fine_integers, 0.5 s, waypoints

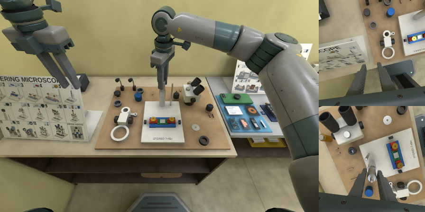R 612 -14 185, 0 0 -100, -89 45 0, 31. L 467 297 300, 0 0 -100, -11 -99 0, 32. Base. Head 0 48. Camera 135 2 560, 67 0 -74, 0 -100 0
61207,-1437,18505,-16428,26756,-33,3132,46704,29739,29962,31352,-1696,20,3237,0,0,0,5,8347

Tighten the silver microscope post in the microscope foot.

61232,-1400,18490,-16481,26733,-33,1332,46717,29683,30010,31359,-1696,22,3237,-30,32,3,-18,8343
